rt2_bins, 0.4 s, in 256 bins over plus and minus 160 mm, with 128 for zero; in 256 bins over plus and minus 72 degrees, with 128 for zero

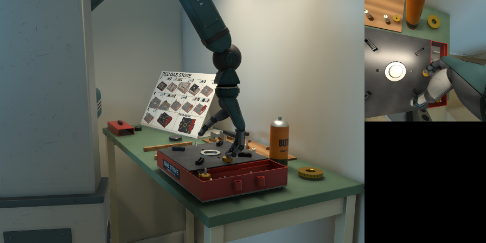R 131 -415 121, 20 55 -81, -26 -77 -59, 80, tips 15 -2 125, 21 92 126, 4 95 125. Base. Camera -884 -232 383, 98 -9 -19, -9 -100 -1

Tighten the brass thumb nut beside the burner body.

0 144 111 123 128 128 44 20 128 128 128 129 130 127 128 128 129 128 128 128
